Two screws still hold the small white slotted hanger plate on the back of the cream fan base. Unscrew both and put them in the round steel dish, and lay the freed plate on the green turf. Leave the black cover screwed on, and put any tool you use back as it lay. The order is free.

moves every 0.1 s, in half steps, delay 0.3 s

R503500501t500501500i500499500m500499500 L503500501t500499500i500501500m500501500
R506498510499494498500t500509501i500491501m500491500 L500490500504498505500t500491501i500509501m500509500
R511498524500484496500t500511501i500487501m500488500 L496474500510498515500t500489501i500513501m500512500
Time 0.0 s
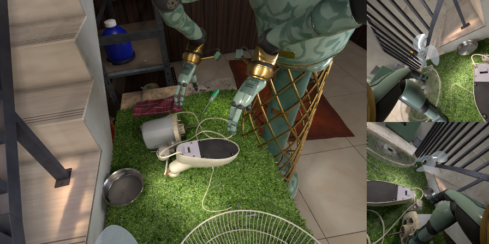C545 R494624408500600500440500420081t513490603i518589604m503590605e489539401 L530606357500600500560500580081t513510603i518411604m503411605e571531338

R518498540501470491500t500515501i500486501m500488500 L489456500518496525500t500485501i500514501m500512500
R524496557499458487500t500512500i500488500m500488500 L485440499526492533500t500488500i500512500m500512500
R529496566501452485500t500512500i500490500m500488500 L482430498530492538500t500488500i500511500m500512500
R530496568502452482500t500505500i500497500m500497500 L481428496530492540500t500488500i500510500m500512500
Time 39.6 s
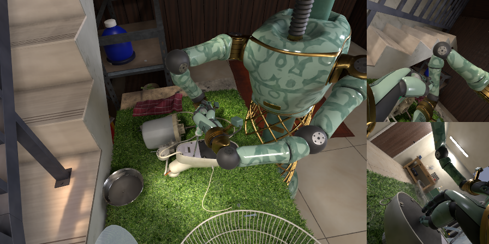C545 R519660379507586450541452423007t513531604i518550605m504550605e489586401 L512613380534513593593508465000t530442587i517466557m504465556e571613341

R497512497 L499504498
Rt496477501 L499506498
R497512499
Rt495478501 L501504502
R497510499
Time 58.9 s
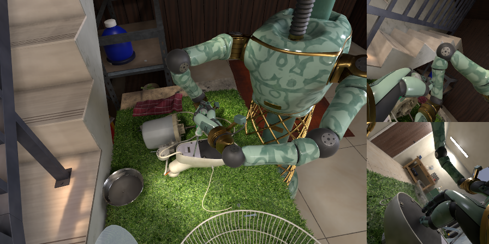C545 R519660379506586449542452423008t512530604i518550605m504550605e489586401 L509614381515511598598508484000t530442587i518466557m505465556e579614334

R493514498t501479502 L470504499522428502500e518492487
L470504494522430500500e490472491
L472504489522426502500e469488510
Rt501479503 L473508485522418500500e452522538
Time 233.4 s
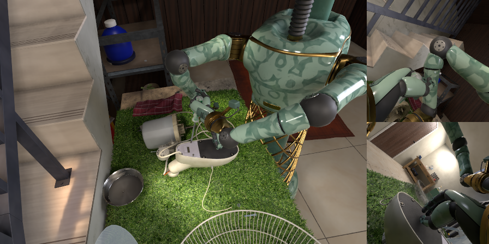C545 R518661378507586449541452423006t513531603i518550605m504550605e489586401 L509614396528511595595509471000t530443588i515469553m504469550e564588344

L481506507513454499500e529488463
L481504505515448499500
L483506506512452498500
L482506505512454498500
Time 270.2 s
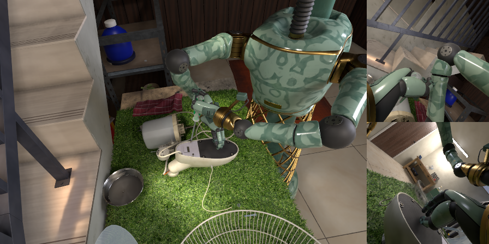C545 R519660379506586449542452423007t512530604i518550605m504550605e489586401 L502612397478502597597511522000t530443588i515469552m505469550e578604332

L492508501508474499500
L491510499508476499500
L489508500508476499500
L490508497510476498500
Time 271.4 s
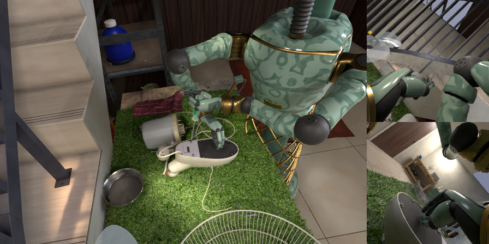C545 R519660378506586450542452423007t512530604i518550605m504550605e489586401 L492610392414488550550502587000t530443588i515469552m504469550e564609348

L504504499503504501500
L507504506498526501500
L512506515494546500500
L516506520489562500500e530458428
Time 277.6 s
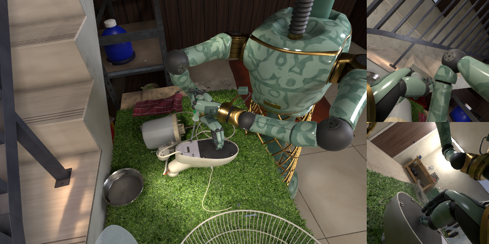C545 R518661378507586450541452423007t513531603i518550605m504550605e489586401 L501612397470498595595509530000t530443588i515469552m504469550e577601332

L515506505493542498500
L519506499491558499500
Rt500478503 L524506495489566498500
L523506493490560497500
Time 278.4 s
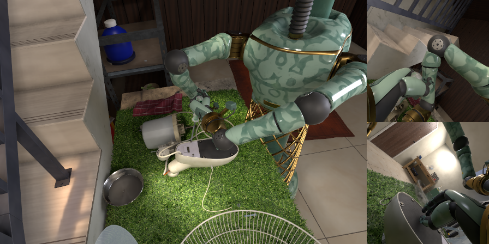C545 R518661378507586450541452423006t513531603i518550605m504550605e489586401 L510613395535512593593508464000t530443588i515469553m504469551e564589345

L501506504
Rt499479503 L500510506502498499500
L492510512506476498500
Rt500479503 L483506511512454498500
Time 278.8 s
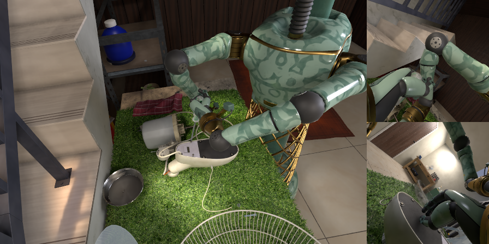C545 R518661378506586450542452423006t513531603i518550605m504550605e489586401 L510614395537512592592508462000t530443588i515469553m504469551e563589345

L483506506514452497500
Rt501480503 L487508505512458498500
L484508504512460498500
L482508505512460498500e529558476
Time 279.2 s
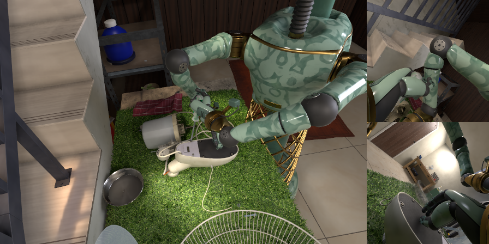C545 R519661379506586449542452423007t512531603i518550605m504550605e489586401 L506613397511508599599510489000t530443588i515469552m505469550e569588338

L482508505512460498500
L489506504512466498500e536600493
R497514499t501481503 L492506501512472498500e511548502
L491506504510476498500e493494503
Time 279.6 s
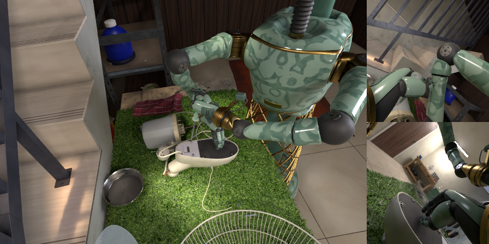C545 R519661379506586450542452423007t512531603i518550605m504550605e489586401 L502612397480503598597511520000t530443588i515469552m505469550e576600332

Rt502481504 L491508504508474499500e483478506
L491508499510474498500e479482512
Rt502481504 L490508497510474498500e480488514
R497514499 L489508498510474498500e480500516
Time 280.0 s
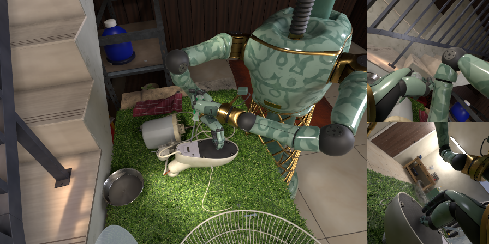C545 R518661379506586450542452423006t512531603i518550605m504550605e489586401 L500612397461498592591510539000t530443588i515469552m504469550e576602332

Rt502480503 L488508496510474498500e484508515
Rt502479503 L490508495510474498500e485514516
L484508498510464498500e478524526
Rt502478503 L474506488517430500500e456548560
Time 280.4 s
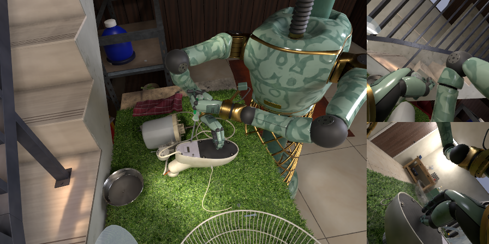C545 R518661379506586449542452423005t512532604i518550605m504550605e489586401 L497611396444495583582508556000t530443588i515469552m504469550e572599335

L473506480522406500500e450570588
R497512499t502477503 L483508477521414498500e459568595
L490508480516436498500e476550578
L498506488511466500500e489528545
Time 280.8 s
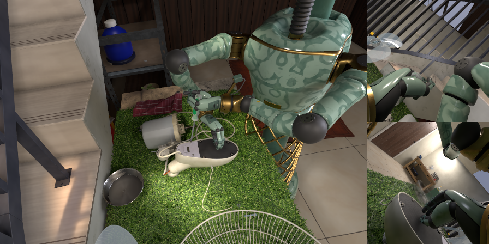C545 R518661379506586450542452423006t512532604i518550605m504550605e489586401 L492610392413488548548502588000t530443588i515469552m504469550e565607347

Rt501477502 L501504497504494500500e501510508
L504504505500518500500
R499514498t501476502 L509506512496538500500
Rt500476503 L513506518491558499500
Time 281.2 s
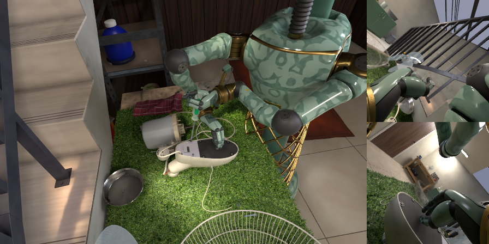C545 R518661379506586449542452423006t513532604i518550605m504550605e489586401 L491610389403486521522496598000t530443588i515469552m504469550e562613356

L519506521489572500500
Rt500475503 L525508520487576501500e536438433
L525508516487572501500e537444445
Rt500476503 L521506511490564497500e538478460
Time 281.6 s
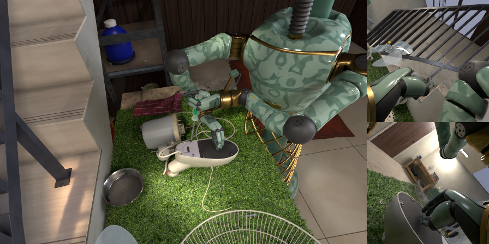C545 R518661378507586449541452423006t513531603i518550605m504550605e489586401 L493610393420489558559502581000t530443588i515469552m504469550e568607342

Rt500477504 L520504512490556497500
L518504508491550499500
Rt500478504 L515506501493542498500e519512488
L514508497493536498500e495466498
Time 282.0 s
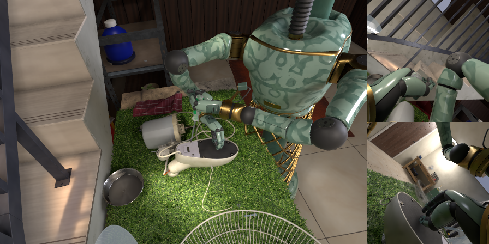C545 R518661378507586450541452423007t513531603i518550605m504550605e489586401 L499611397457496590590508543000t530443588i515469552m504469550e575600333

L513506501493536498500e478440509
L515506505493542498500e464432524
Rt500477503 L520506501491556499500
L523506498489568498500
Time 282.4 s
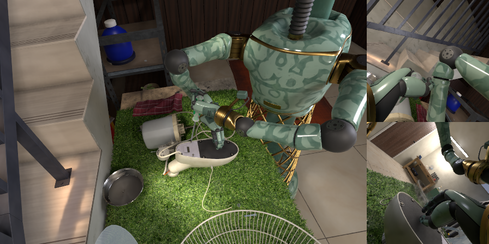C545 R518661378506586449542452423006t513531604i518550605m504550605e489586401 L503612397484502599598510515000t530443588i515469552m504469551e575596332

L524508495489562498500
Rt500476502 L518506495492546497500
L510504498497526497500
R498512501
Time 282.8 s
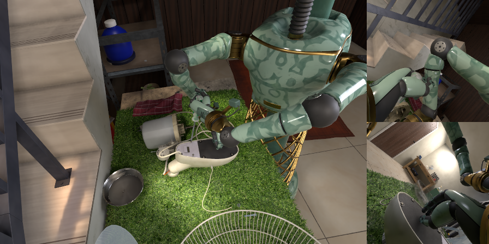C545 R518661379506586449542452423006t513531604i518550605m504550605e489586401 L508613395527511596596509472000t530443588i515469552m504469551e565587342

Rt499475503
hold
Rt499476503
Rt499477503
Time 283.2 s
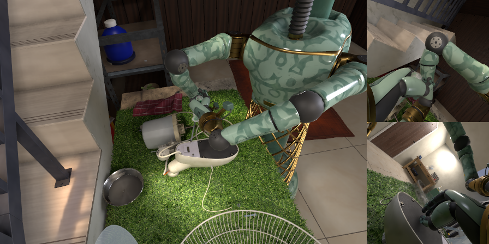C545 R518661378507586450542452423006t513531603i518550605m504550605e489586401 L510613395537513592592507462000t530443588i515469552m504469551e563589346

R498512501 L501506504
Rt499478503 L498510505504494499500
L490508508508472499500
Rt500479503 L486508509513452499500
R497514499t500480503 L485508510512452498500
Rt501481504 L485506506511460496500
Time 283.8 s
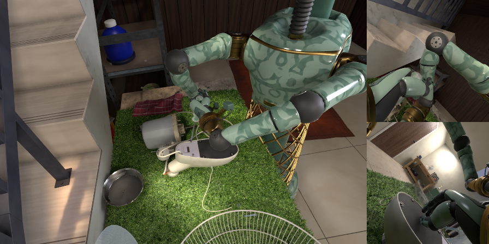C545 R518660379506586449542452423007t512530603i518550605m504550605e489586401 L509614395532512594594508467000t530443588i515469552m505469551e565588343

L486506503512462498500
Rt501481504 L482508505512460498500
L482508505512460498500e536588482
L490504508512468498500e528584496
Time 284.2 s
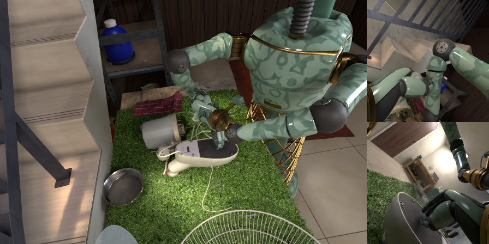C545 R519661379506586450542452423006t512531603i518550605m504550605e489586401 L505613397499506600599510501000t530443588i515469552m505469550e573592334

Rt502479503 L493506503512474498500e504516500
L490508497510474498500e485478506
L487508499507472497500
Rt501478503 L489508498509474496500
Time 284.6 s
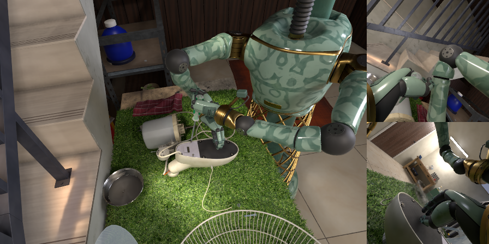C545 R519661379506586450542452423006t512532604i518550605m504550605e489586401 L502612398473500596596510527000t530443588i515469552m504469550e577603332

L492508497510476498500
L490508497510476498500
Rt501477502 L490508497510476498500
L490510502508474499500
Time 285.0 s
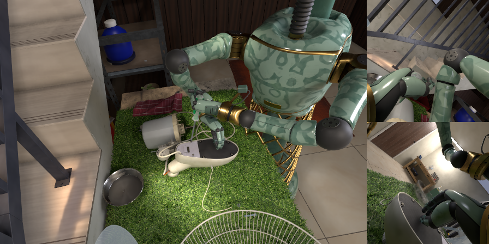C545 R519661379506586449542452423006t512532604i518550605m504550605e489586401 L499612396455497589589509546000t530443588i515469552m504469550e574599333

L489508498510470498500
Rt501477503 L479506489517442500500e468544544
L471504481522410500500e452576583
Rt501477503 L481508479521410498500e456574596
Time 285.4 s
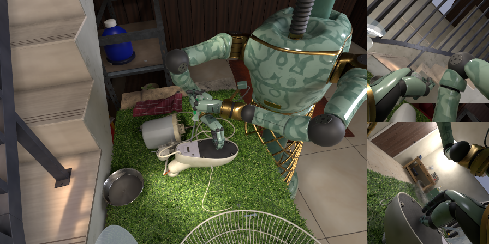C545 R519661379506586449542452423007t512531603i518550605m504550605e489586401 L497611396439494579579507561000t530443588i515469552m504469550e571599337

L489510483516428498500
L493506488512458498500
L497504493
Rt502478503 L504504505500510500500
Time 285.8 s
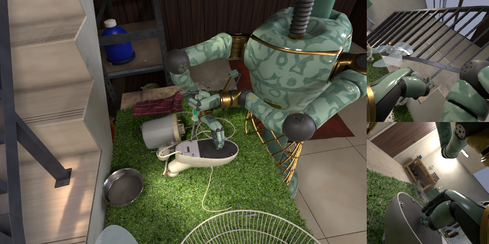C545 R519661379506586450542452423007t512530603i518550605m504550605e489586401 L491610390406486532533498594000t530443588i515469552m504469550e562611354

Rt501478504 L511504511496532501500
Rt501478504 L513506518492552501500
Rt501478504 L519508521489568500500e532452428
L520506518489576498500e542448426
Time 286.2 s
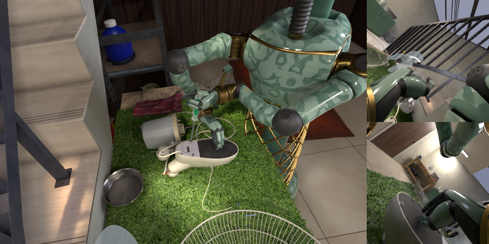C545 R518661378507586449542452423006t513531603i518550605m504550605e489586401 L491610389405486528528497596000t530443588i515469552m504469550e563610352

L523506515489576498500
L523506515489568498500
Rt500477503 L520506514489558498500
Rt500476503 L519504510491552499500
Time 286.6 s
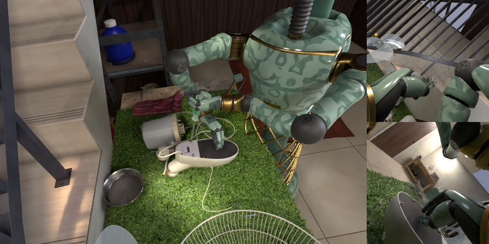C545 R518661379507586449541452423005t513532603i518550605m504550605e489586401 L495610394431491571571504570000t530443588i515469552m504468550e571601337

L518506502493544498500e525524486
L515508499493536498500e501488497
Rt500475503 L513506501493534498500e479448508
L515506505493538498500
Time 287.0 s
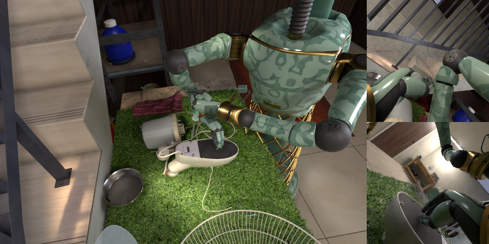C545 R518661378507586450542452423006t513532604i518550605m504550605e489586401 L500611397467498594594509533000t530443588i515469552m504469550e577602332

L519506499494550500500
Rt500475502 L522506496491564499500
L524508495489566498500
L521508498489554498500
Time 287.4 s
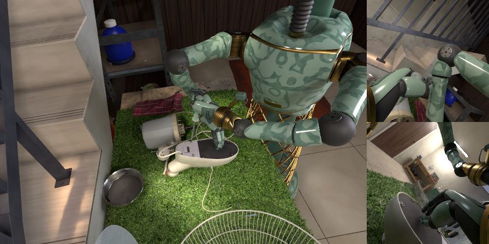C545 R518661378506586449542452423006t513531604i518550605m504550605e489586401 L504612397493504600599510506000t530443588i515469552m504469551e572589335

R498512501t499475503 L515506501493534498500
L509504501499516498500
hold
Rt499476503
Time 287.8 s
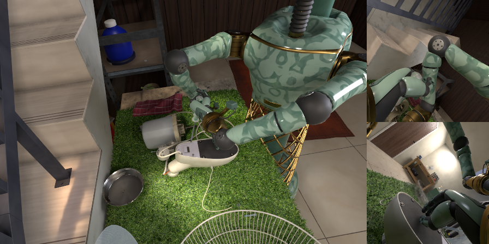C545 R518661378506586449542452423007t513531603i518550605m504550605e489586401 L509614395534513593593508465000t530443588i515469552m504469551e563588345

hold
L501506504
L500510506
L493510509506482498500
L485506510512458498500
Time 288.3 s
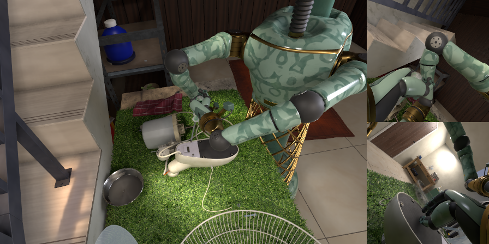C545 R518660378507586449542452423007t513530604i518550605m504550605e489586401 L510614395537513592592508462000t530443588i515469552m504469551e563589346

Rt500477502 L482506509514450497500
L486506508512454498500
L486508503512458498500
Rt501478503 L484506504512460498500
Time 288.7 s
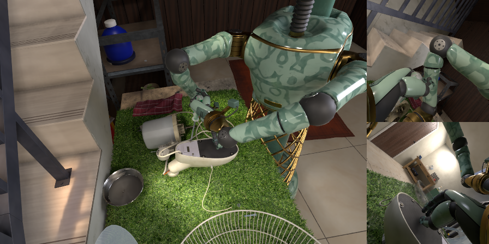C545 R519660379506586449542452423008t512530604i518550605m504550605e489586401 L507613397512508599599510487000t530443588i515469552m504469551e568588339

Rt501479503 L482506505512458498500
L486502509514466497500e531592497
Rt501480503 L494504507512476498500e497506503
L491508499508476499500e481466505
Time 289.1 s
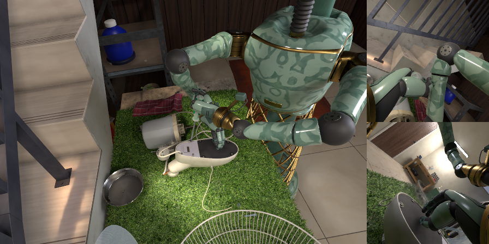C545 R519660378506586449542452423008t512530603i518550605m504550605e489586401 L502612397480502598597510520000t530443588i515469552m504469550e577601332

L488508496506474498500
Rt501480503 L489508500507476497500
Rt501481503 L490508502507478497500
L494508500508478499500
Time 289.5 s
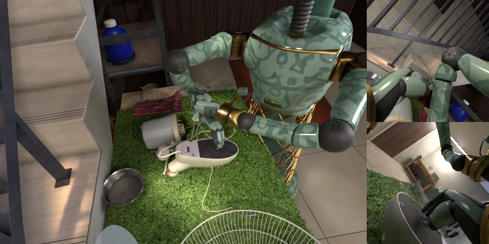C545 R519660378506586449542452423007t512530603i518550605m504550605e489586401 L500612397462499593592509538000t530443588i515469552m504469550e576599333

L491510499508478499500
Rt501482503 L491510499508478499500
L493510498508478499500
L490508497510476498500
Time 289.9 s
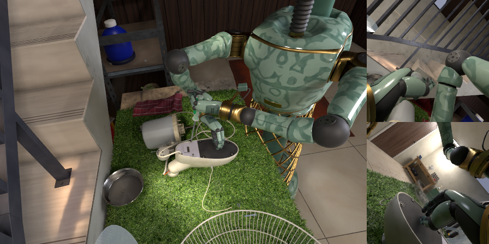C545 R518660378506586450542452423007t512530603i518550605m504550605e489586401 L498611396448496585585508552000t530443588i515469552m504469550e573598335

Rt502483504 L478506493515450499500e472540539
R498514501 L471504485520414501500
L476508477521406498500
L490510478519422499500
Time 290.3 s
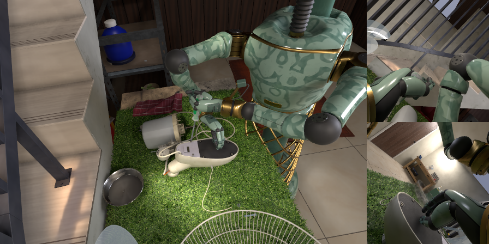C545 R518661378506586450542452423007t513531603i518550605m504550605e489586401 L495611395429491570570505571000t530443588i515469552m504469550e569601339

L494510485513450499500e483540562
Rt502480503 L498510494
Rt502479503 L498510494506494500500
hold
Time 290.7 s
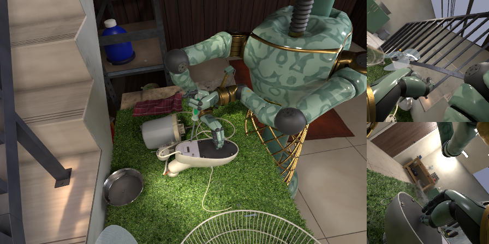C545 R518661379506586449542452423005t512533604i518550605m504550605e489586401 L490610389403487522523496597000t530443588i515469552m504469550e561611356

Rt501478503
L497510497
Rt501477502 L494506496
L492502495
